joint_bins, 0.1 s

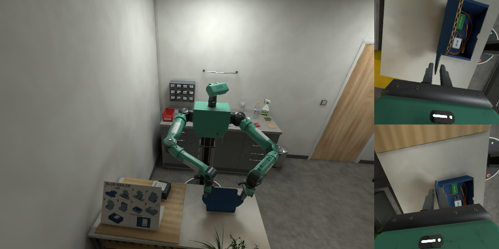R joints 81 12 -95 71 -98 85 -29, 660 -18 1072, -1 -8 -100, -100 -1 1, 14. L joints 62 44 -68 87 79 -83 -46, 646 248 1069, 1 -21 -98, -100 -8 0, 18. Torso joints 851. Base. Camera 1514 -89 2122, -87 -8 -49, -10 99 2

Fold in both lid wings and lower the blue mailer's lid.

127 129 129 130 128 129 146 28 126 130 129 133 124 130 148 32 128 128 128 128
